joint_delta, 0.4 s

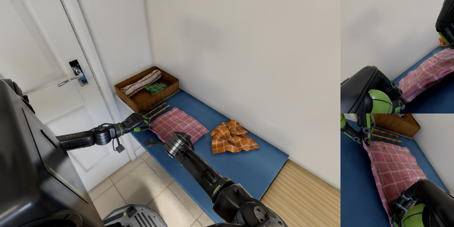R joints 61 22 -97 99 29 -52 56, 431 36 16, 1 0 -100, 76 65 1, 0, tips 17 44 121, 21 57 125, 4 54 125, -12 51 121, -28 53 109. L joints -24 28 -14 115 -49 -20 71, 412 223 32, 63 -5 -77, -77 5 -63, 0, tips 15 -41 125, 23 -52 126, 4 -48 126, -12 -47 122, -28 -49 109. Torso joints 477. Base. Camera 162 -265 669, 44 54 -72, 75 -66 -4

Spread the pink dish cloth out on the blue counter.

R500500498498502501497500t500512495i499489496m500497498r500500500l500501500 L492481514495478519508500t503476490i497515494m501508496l500500500 B500500500
